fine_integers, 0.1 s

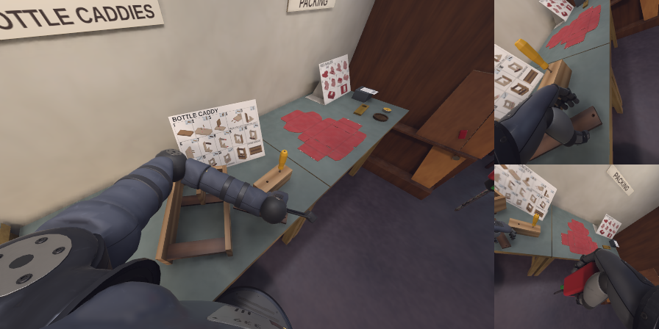R 470 -359 436, 0 0 -100, 88 48 0, 32, tips -6 22 121, 22 65 124, 5 72 125, -13 76 122, -27 68 109. L 461 8 47, 2 -9 -100, -100 -5 -1, 60, tips 15 -9 124, 21 -84 126, 4 -84 125, -13 -85 121, -27 -86 109. Base. Head 20 47. Camera 126 27 648, 64 23 -73, 34 -94 0
47036,-35930,43632,16049,26984,4,3197,-559,2189,12120,2241,6546,12416,534,7226,12497,-1276,7609,12197,-2743,6833,10938,46070,793,4674,22368,-21315,1142,5995,1486,-914,12430,2097,-8420,12574,415,-8399,12514,-1273,-8496,12143,-2715,-8643,10908,0,0,0,3462,8202

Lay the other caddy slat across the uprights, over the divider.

47012,-35918,43748,16040,26970,-5,1703,800,5414,11292,2009,4918,11890,554,5989,12023,-1220,7125,12131,-2735,6876,10936,45955,839,4361,22368,-21315,1143,5999,1495,-890,12425,2093,-8438,12574,419,-8409,12513,-1266,-8447,12135,-2704,-8642,10909,-13,0,1,3460,8202
